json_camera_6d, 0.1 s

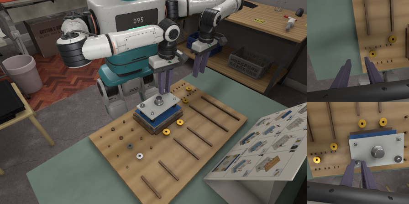R 47 -51 790, -1 72 69, -89 31 -34, 20. L 222 -145 902, -1 72 69, -74 46 -50, 42. Base. Camera 619, 1 -72 -69
{"right": {"position": [0.047, -0.051, 0.790], "rotation": [0.463, 0.615, -0.639, -0.886, 0.311, -0.343], "gripper": 0.020}, "left": {"position": [0.222, -0.145, 0.902], "rotation": [0.676, 0.515, -0.528, -0.737, 0.460, -0.495], "gripper": 0.042}, "base": [0.000, 0.000, 0.000]}

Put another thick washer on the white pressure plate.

{"right": {"position": [0.047, -0.051, 0.790], "rotation": [0.463, 0.614, -0.639, -0.886, 0.313, -0.342], "gripper": 0.035}, "left": {"position": [0.221, -0.145, 0.902], "rotation": [0.676, 0.515, -0.528, -0.737, 0.460, -0.495], "gripper": 0.042}, "base": [0.000, 0.000, 0.000]}
